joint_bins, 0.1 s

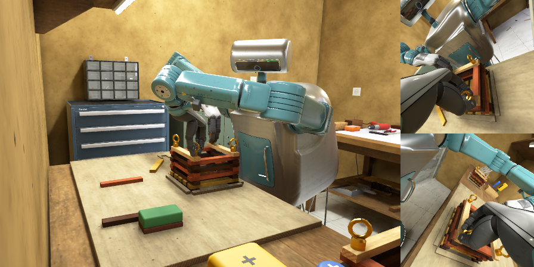R joints 150 29 -107 131 108 -37 23, 366 10 141, 0 0 -100, 23 97 0, 10, tips 15 35 123, 21 59 125, 5 61 125. L joints 121 32 -92 77 138 -103 -95, 506 151 139, -1 -1 -100, 85 53 -1, 9, tips 16 -36 123, 21 -60 125, 4 -60 125. Torso joints 133. Base. Camera 878 891 338, -46 -87 -18, -89 46 1

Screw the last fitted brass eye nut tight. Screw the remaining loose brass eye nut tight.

126 127 132 129 123 123 138 0 127 124 129 128 130 129 128 131 129 128 126 128 126 127 125 124 0 129 131 129 128 124 129 128 126 129 128 128 128 128
